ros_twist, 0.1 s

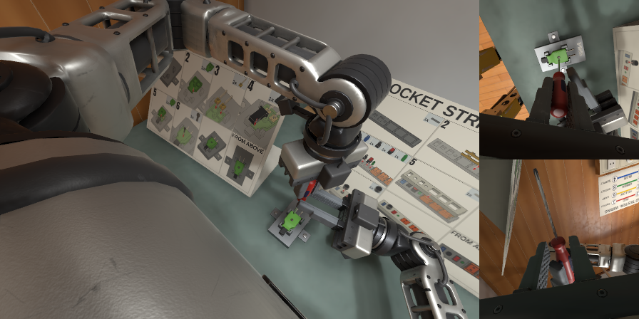R 324 108 942, -32 93 16, -94 -33 0, 26. L 321 116 974, 1 0 -100, 90 -44 1, 17. Base. Head 46 53. Camera 92 53 1330, 42 43 -80, 72 -70 0

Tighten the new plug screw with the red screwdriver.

right_twist: {linear: {x: -0.004, y: -0.009, z: -0.080}, angular: {x: 0.00, y: 0.00, z: 0.00}}
right_gripper: {position: 0.026}
left_twist: {linear: {x: 0.001, y: -0.014, z: -0.091}, angular: {x: -0.06, y: 0.06, z: -0.61}}
left_gripper: {position: 0.000}
cmd_vel: {linear: {x: 0.000, y: 0.000}, angular: {z: 0.00}}
head: {pan: 0.00, tilt: 0.00}
